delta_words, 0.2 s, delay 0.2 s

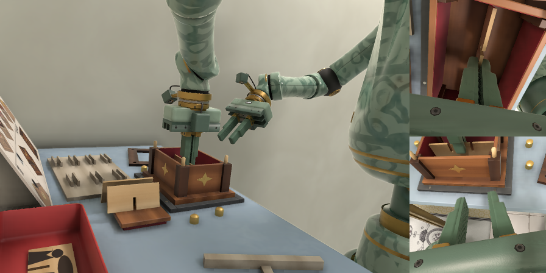R 70 132 753, -55 62 -56, -72 0 70, 26. L -20 177 631, -1 100 1, 87 1 50, 2. Base. Camera 231, 2 18 98, 100 -9 0

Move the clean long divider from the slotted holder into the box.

R left 1 tipaway 0 L down 4 near 1 open 15 B500500500
